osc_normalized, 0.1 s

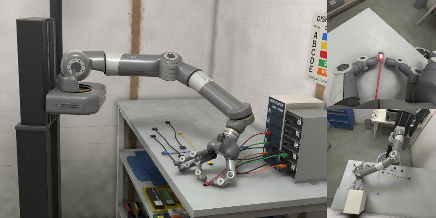R 594 -350 10, -43 -51 -75, -83 54 11, 17, tips 0 -21 158, 30 125 157, 0 19 160, -30 124 157. Base. Camera 432 -1663 613, 0 97 -26, 100 2 5

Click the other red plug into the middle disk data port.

[0.000, 0.000, 0.000, 0.000, 0.000, 0.000, 0.85, 0.000, 0.026, 0.002, 0.000, 0.000, 0.000, 0.000, -0.025, 0.001, 0.000, 0.000, 0.000, 0.000, 0.000, 0.000]
